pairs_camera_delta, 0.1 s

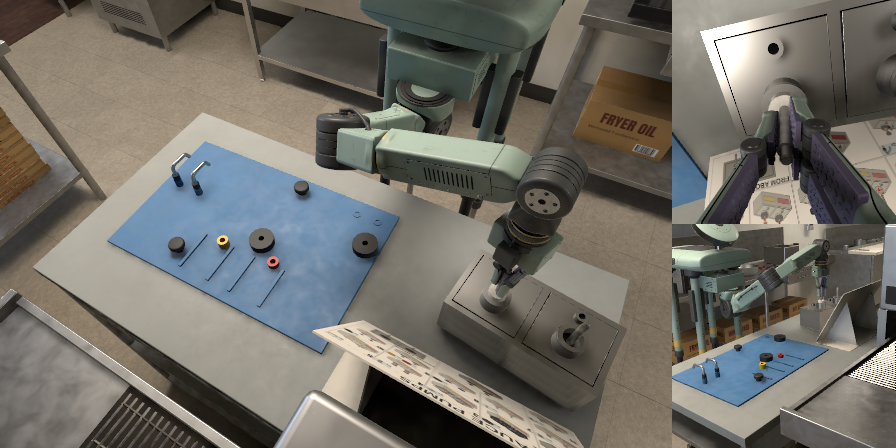R 284 94 757, 6 59 80, 64 60 -49, 9. Base. Camera 1774, -5 -59 -81

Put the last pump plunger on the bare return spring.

position x=+0 y=+4 z=+6 grip=-9 | base forward=+0 left=+0 turn_left=+0.0
